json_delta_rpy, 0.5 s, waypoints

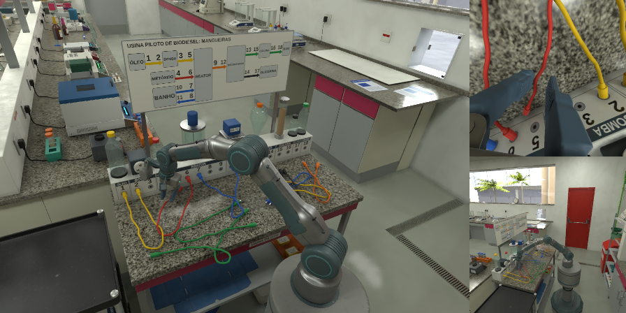R 592 443 61, 16 13 -98, 56 80 20, 26. Base. Camera -462 527 962, 78 -30 -55, -34 -94 4

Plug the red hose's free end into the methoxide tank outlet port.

{"arm": {"position": {"x": 3.7, "y": 3.0, "z": -39.5}, "rotation": {"roll": 0.4, "pitch": -0.2, "yaw": -2.5}}, "base": {"forward": 0.0, "left": -0.2, "turn_left": 0.0}}
